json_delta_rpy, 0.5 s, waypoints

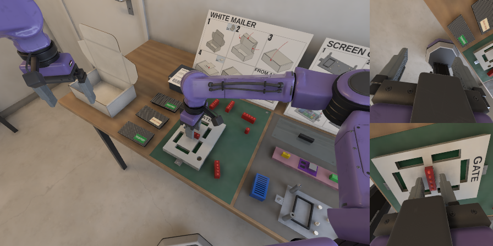R 497 -85 866, 0 0 -100, 77 -63 1, 34. L 515 254 1048, 0 0 -100, 0 -100 0, 94. Base. Camera 125 -9 1395, 61 -8 -79, -12 -99 0

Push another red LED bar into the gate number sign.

{"right": {"position": {"x": 44.4, "y": -186.8, "z": 25.1}, "rotation": {"roll": -0.1, "pitch": 0.2, "yaw": -5.6}}, "left": {"position": {"x": -0.3, "y": 0.0, "z": 0.1}}, "base": {"forward": 0.3, "left": 0.0, "turn_left": 0.0}}
